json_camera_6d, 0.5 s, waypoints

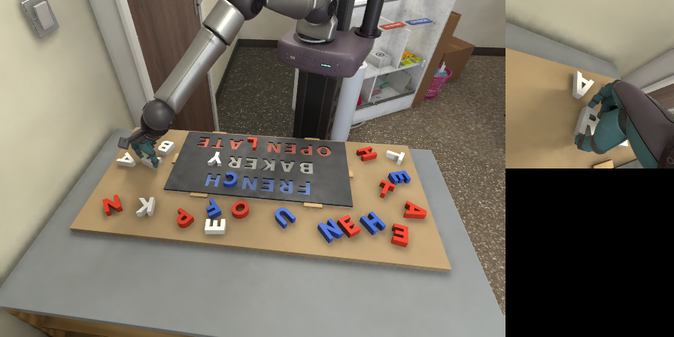R -332 -28 935, 2 70 71, -80 -41 43, 34, tips 15 12 124, 15 79 126, 6 44 74, -10 40 66, -22 39 59. Base. Camera 682, -2 -70 -71
{"arm": {"position": [-0.332, -0.028, 0.935], "rotation": [-0.595, 0.583, -0.554, -0.803, -0.412, 0.430], "gripper": 0.034, "thumb": [0.015, 0.012, 0.124], "index": [0.015, 0.079, 0.126], "middle": [0.006, 0.044, 0.074], "ring": [-0.010, 0.040, 0.066], "little": [-0.022, 0.039, 0.059]}, "base": [0.000, 0.000, 0.000]}

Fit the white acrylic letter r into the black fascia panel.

{"arm": {"position": [-0.332, -0.027, 0.936], "rotation": [-0.595, 0.583, -0.554, -0.804, -0.411, 0.430], "gripper": 0.015, "thumb": [0.016, 0.024, 0.124], "index": [0.016, 0.066, 0.124], "middle": [0.006, 0.043, 0.071], "ring": [-0.010, 0.040, 0.063], "little": [-0.021, 0.040, 0.057]}, "base": [0.000, 0.000, 0.000]}
